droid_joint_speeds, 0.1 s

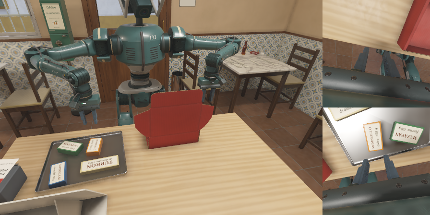R joints 88 59 -92 108 88 -86 49, 441 -275 998, 1 0 -100, -1 -100 0, 34. L joints 87 74 -89 124 88 -88 49, 364 306 1008, 0 -1 -100, 0 -100 1, 34. Torso joints 455. Base. Camera 1120 -98 1474, -83 17 -54, 20 98 1

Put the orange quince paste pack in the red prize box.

[0.00, 0.00, 0.00, 0.00, 0.00, 0.00, 0.00, 0.69, 0.00, 0.00, 0.00, 0.00, 0.00, 0.00, 0.00, 0.69, 0.000, 0.039, -0.083, 0.00]
